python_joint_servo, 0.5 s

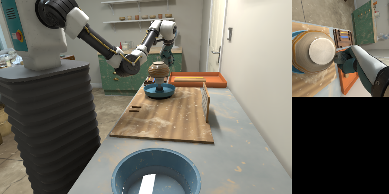R joints 34 22 94 38 -100 -65, 554 -332 187, 22 -32 -92, 42 88 -21, 0, tips 15 47 121, 23 58 125, 4 57 125, -12 53 121, -27 55 109. Torso joints 449. Base. Camera -405 -890 412, 73 58 -36, 60 -80 -5
arm.servo_j([0.598, 0.377, 1.640, 0.661, -1.749, -1.127])
arm.gripper.move(0.000)
arm.move_thumb(0.015, 0.047, 0.121)
arm.move_index(0.023, 0.058, 0.125)
arm.move_middle(0.004, 0.057, 0.125)
arm.move_ring(-0.012, 0.053, 0.121)
arm.move_little(-0.027, 0.055, 0.109)
torso.move(0.449)
base.move(0.000, 0.000, 0.000)

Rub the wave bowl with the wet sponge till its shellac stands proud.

arm.servo_j([0.592, 0.362, 1.669, 0.665, -1.755, -1.161])
arm.move_thumb(0.018, 0.066, 0.111)
arm.move_index(0.020, 0.041, 0.118)
arm.move_middle(0.005, 0.049, 0.121)
arm.move_ring(-0.012, 0.052, 0.121)
